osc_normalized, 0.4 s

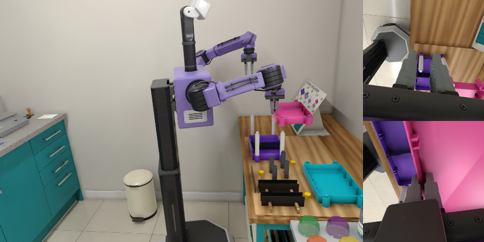R 483 25 1063, 0 0 -100, 98 -20 0, 10. L 440 360 1219, 0 0 -100, 96 -28 0, 25. Base. Camera -27 -1362 1550, 0 94 -33, 100 -4 -9

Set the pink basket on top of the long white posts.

[-0.323, 0.062, -0.064, 0.000, 0.000, 0.000, 1.00, 0.000, 0.000, 0.000, 0.000, 0.000, 0.000, 0.47, 0.000, 0.000, 0.000]
